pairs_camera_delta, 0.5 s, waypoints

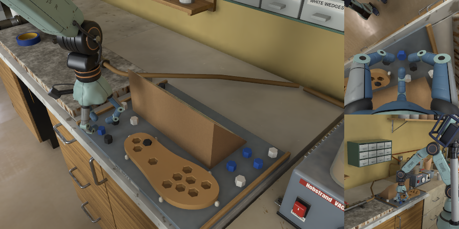R -195 27 799, 2 79 61, 31 -59 75, 31, tips 0 -23 133, 20 12 133, -20 12 133. Base. Camera 554, -2 -79 -62

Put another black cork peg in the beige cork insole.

position x=+0 y=+16 z=+12 grip=-16 thumb thumb_x=+0 thumb_y=+7 thumb_z=+0 index index_x=-8 index_y=-4 index_z=+0 middle middle_x=+8 middle_y=-4 middle_z=+0 | base forward=+0 left=+0 turn_left=+0.0
